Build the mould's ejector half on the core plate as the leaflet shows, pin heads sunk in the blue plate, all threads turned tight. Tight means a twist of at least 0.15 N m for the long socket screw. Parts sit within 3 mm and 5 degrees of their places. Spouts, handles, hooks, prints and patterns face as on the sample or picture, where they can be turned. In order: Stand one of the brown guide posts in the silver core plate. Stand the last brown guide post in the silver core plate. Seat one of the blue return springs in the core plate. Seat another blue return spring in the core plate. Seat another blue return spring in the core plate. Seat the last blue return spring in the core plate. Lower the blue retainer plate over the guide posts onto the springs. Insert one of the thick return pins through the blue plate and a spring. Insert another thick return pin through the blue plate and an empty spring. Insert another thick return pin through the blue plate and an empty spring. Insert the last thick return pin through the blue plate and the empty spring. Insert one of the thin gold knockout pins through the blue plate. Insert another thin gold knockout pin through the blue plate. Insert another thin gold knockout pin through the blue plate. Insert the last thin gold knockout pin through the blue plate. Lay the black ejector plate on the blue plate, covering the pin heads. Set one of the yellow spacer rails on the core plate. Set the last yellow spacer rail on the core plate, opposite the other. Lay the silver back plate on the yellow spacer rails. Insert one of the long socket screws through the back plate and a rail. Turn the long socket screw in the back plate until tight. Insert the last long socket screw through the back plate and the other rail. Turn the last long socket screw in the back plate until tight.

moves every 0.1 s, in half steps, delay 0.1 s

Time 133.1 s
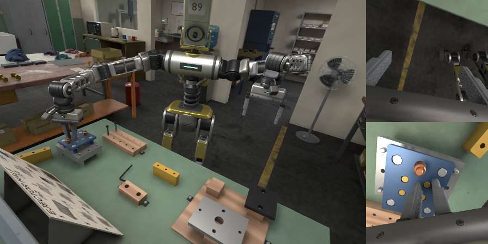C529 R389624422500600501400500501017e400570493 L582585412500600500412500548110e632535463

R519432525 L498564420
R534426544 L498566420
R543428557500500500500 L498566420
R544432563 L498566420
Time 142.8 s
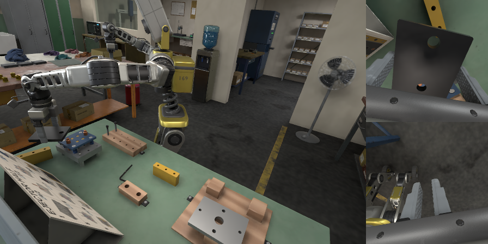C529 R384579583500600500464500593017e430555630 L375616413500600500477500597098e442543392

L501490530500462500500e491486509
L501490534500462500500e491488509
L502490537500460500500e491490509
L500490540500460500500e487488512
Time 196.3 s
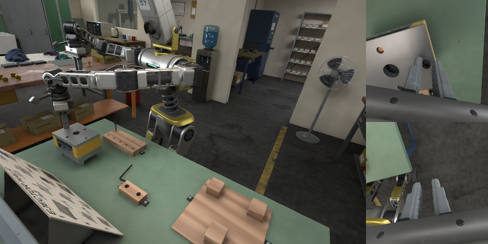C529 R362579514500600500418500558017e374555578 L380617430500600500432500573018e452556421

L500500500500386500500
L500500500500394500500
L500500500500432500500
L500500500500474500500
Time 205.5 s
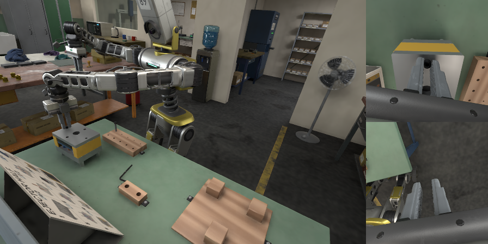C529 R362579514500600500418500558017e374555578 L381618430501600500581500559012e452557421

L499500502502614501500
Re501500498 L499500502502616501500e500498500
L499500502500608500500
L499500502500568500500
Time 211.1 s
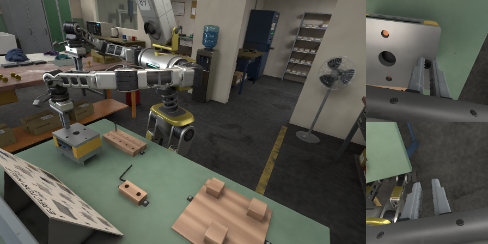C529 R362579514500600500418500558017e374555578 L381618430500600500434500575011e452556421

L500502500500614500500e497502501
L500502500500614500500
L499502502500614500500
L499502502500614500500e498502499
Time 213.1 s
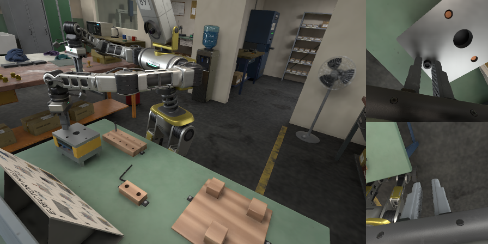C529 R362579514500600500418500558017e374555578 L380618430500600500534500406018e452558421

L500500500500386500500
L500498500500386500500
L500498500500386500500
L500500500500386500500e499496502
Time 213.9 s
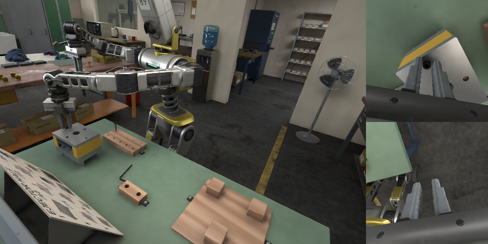C529 R362579514500600500418500558017e374555578 L380618430500600500591500542018e452557421

L500498500500386500500
L500500500500384500500e500498500
L500502500500384500500
L500500500500386500500
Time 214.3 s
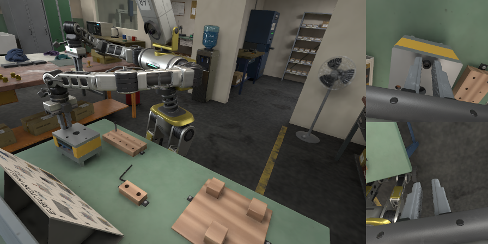C529 R362579514500600500418500558017e374555578 L380618430500600500529500596018e452557421

L500500500500386500500e501496498
L500500500500386500500
L500500500500386500500
L500500500500386500500e501496498
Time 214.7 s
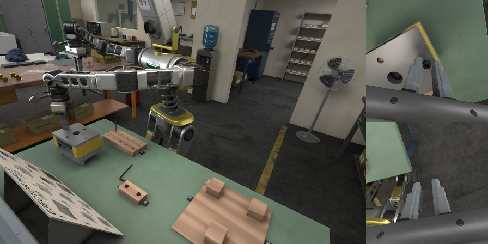C529 R362579514500600500418500558017e374555578 L380618430500600500449500586018e452556421

L500500500500386500500
L500500500500386500500
Re502500501 L500502500500394500500e501494498
L500500500500432500500
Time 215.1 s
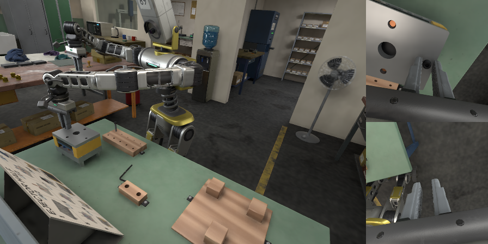C529 R362579514500600500418500558017e374554578 L380618430500600500402500522018e452556421

L500498500500474500500
hold
hold
L500500500499454502500
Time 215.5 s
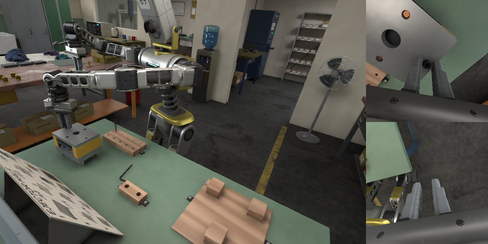C529 R362579514500600500418500558017e374554578 L380618430500600500401500510018e451555421

L500500500499408502500
L500500500500388500500e501496503
L500500500500386500500
L498500499500386500500
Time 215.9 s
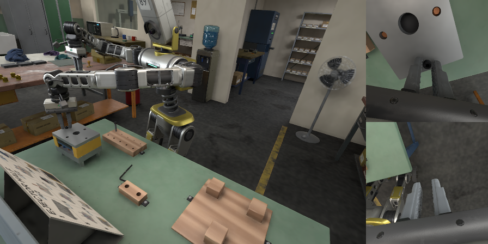C529 R362579514500600500418500558017e374556578 L380618430500600500419500441018e452555421

L500498500500400500482
L502500501500476500500e500494500
L500500500500560500500
L500500500500604500500
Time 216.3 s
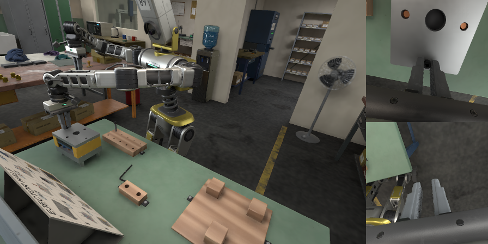C529 R362579514500600500418500558017e374555578 L380618430500600500426500433012e452554421

L500500500500612500500
L500500500500612500500e503500499
L500500500500610500500
L500500500500610500500
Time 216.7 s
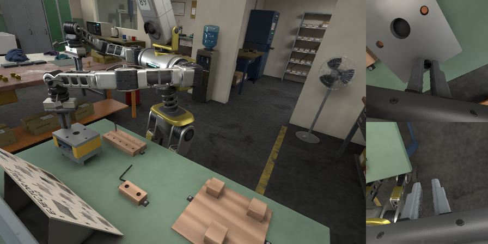C529 R362579514500600500418500558017e374555578 L380618430500600500400500498012e452555421

L500500500500612500500
L500500500500612500500e496500503
L500500500500612500500
L500500500500612500500
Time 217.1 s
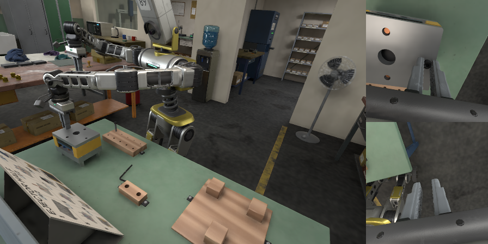C529 R362579514500600500418500558017e374555578 L381618430500600500430500571012e452556421

L500500500500612500500
L500500500500612500500e497500501
L499500502500610500500
L499500502500610500500
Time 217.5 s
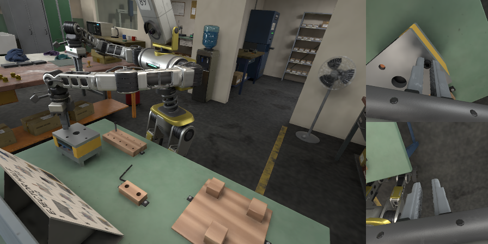C529 R362579514500600500418500558017e374555578 L381618430500600500503500600012e452556421

L499500502500612500500
L499500502500612500500e497498501
L499500502500612500500
L499500502500612500500
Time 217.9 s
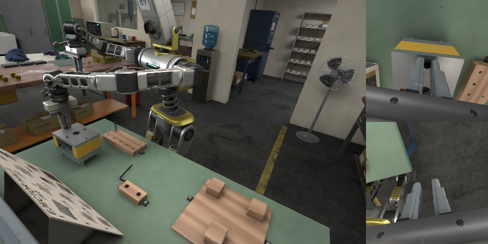C529 R362579514500600500418500558017e374555578 L381618430500600500575500566012e452557421

L499500502500598500510
L499500502500526500506e500496500
L500500500500448500500
L501500498500408500500
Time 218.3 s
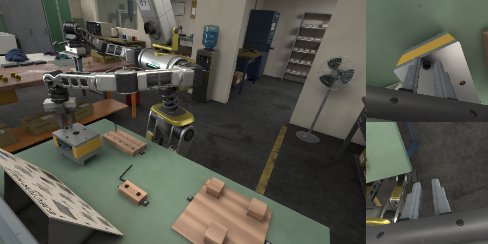C529 R362579514500600500418500558017e374555578 L380618430500600500588500548018e452557421

L500502500500412500482
L500500500500464500500
L500500500500522500500
L500500500500552500500e497498501
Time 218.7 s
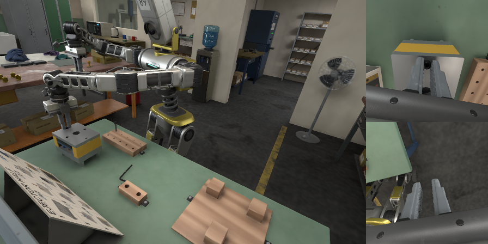C529 R362579514500600500418500558017e374555578 L380618430500600500571500571012e452557421

L500500500500554500500
L500500500500534500500
hold
L500500500500502500500
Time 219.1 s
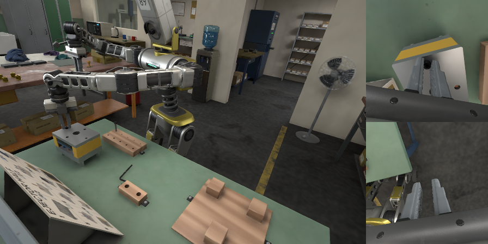C529 R362579514500600500418500558017e374555578 L380618430500600500586500550012e452557421

hold
L500500500500506500500
L500500500500540500500
L500500500500578500500
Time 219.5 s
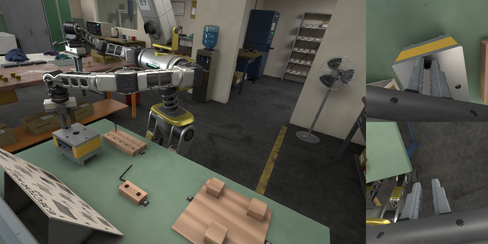C529 R362579514500600500418500558017e374555578 L380618430500600500592500540012e452557421

L500500500500598500500e497498501
L500500500500602500500
L500500500500602500500
L500500500500602500500
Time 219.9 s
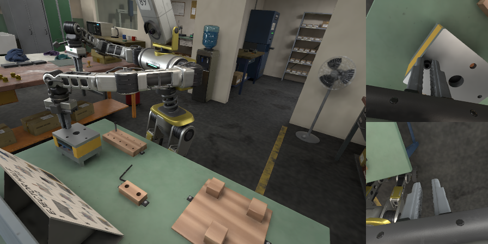C529 R362579514500600500418500558017e374555578 L381618430500600500595500469013e452558421

L498500499500602500500e499498502
L498500499500602500500
L498502499499602502500
L500502500499596502507
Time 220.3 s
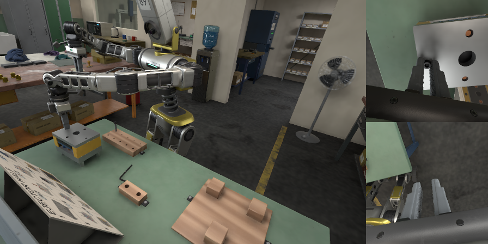C529 R362579514500600500418500558017e374555578 L380618430500600500550500413012e452558421

L499502502500562500500
L500500500500526500500
L500500500
L500500500500500500500
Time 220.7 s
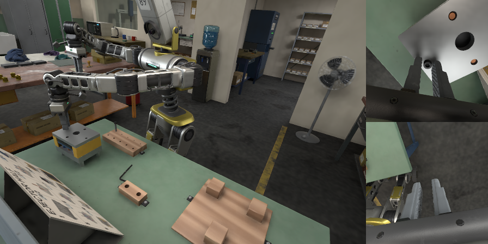C529 R362579514500600500418500558017e374555578 L380618430499600500524500403018e452558420

hold
hold
hold
L500500500500454500500e500490500
L500500500500408500500
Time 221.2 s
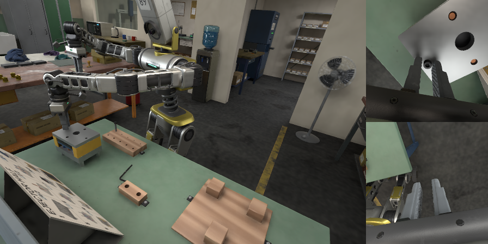C529 R362579514500600500418500558017e374555578 L380618430500600500527500404018e452558421

L500498500500386500500
L500500500500386500500
L501500498500386500500e497496501
L500500500500386500500
